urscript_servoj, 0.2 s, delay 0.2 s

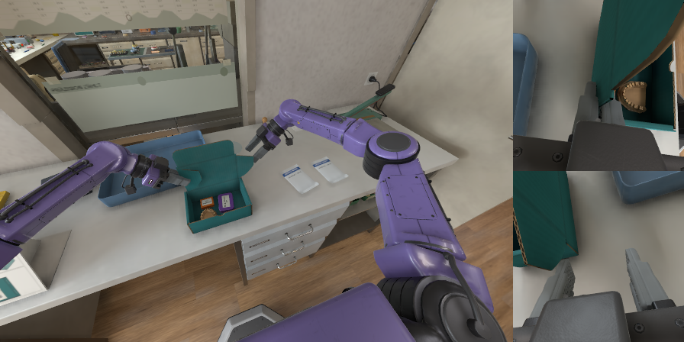R joints 101 38 67 60 -5 -83 -58, 636 -176 138, 0 70 -71, 100 -1 -1, 60. L joints 86 44 93 84 -34 -74 -38, 575 83 139, 0 -71 -70, -100 0 0, 7. Torso joints 781. Base. Camera 126 -26 597, 65 -22 -73, -32 -95 0
servoj([1.7672, 0.6604, 1.1682, 1.0470, -0.0953, -1.4494, -1.0097]) # right
rq_move(92) # right
servoj([1.5086, 0.7609, 1.6278, 1.4637, -0.5994, -1.2980, -0.6648]) # left
rq_move(235) # left
set_torso([0.781])
set_base([0.000, 0.000, 0.0000])

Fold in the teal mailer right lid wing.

servoj([1.7605, 0.6277, 1.1738, 1.0417, -0.0927, -1.4253, -1.0248]) # right
servoj([1.5043, 0.7598, 1.6256, 1.4596, -0.6022, -1.2969, -0.6684]) # left
rq_move(240) # left
set_base([0.000, 0.000, 0.0001])
